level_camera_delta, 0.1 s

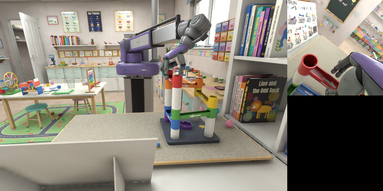R 122 116 634, 1 100 -4, -100 1 -1, 35, tips 15 22 122, 23 72 123, 6 71 122, -8 29 71, -17 31 61. Base. Camera 415, -1 30 95, 100 2 0

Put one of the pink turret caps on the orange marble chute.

R520481501500494500516t500493500i500508500m500509501r500501504l500500505 B500500500
